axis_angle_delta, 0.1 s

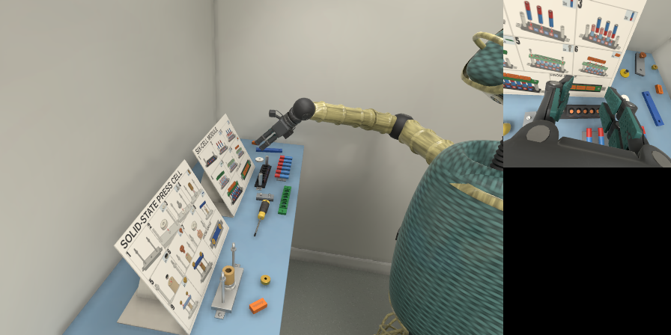R 836 -187 198, 66 18 -73, 26 -96 0, 57. Base. Camera 84 816 737, 56 -68 -47, -76 -64 3

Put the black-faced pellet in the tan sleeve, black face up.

position: 4.7 -4.3 0.3; rotation: 0.02 0.01 -1.00 1.5; gripper: 5.7
base: 0.0 0.0 0.0
